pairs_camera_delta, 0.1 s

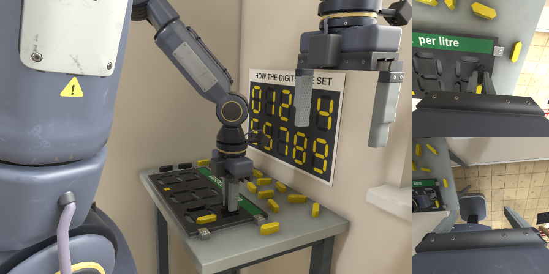R 171 -14 391, -1 97 25, 44 23 -87, 110. L 56 155 689, 0 97 25, 42 23 -88, 13. Base. Camera 360, 0 -97 -25

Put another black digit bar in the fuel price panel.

R: position x=+0 y=+0 z=+0 rotation rx=+0.0 ry=+0.0 rz=-0.1 | L: position x=+0 y=+1 z=+0 rotation rx=+0.0 ry=+0.1 rz=+0.0 grip=-13 | base forward=+0 left=+0 turn_left=+0.0
